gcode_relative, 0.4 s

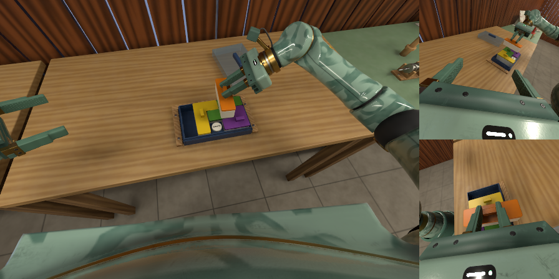R 505 -82 142, -4 80 -61, 100 5 0, 29. L 391 327 211, 60 -75 -29, -78 -63 0, 110. Base. Camera 141 -5 510, 47 -4 -88, -8 -100 0

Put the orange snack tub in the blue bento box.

T1 G91 G1 X-21.6 Y43.5 Z-12.2 A-0.1 B0.0 C3.8 S21.4
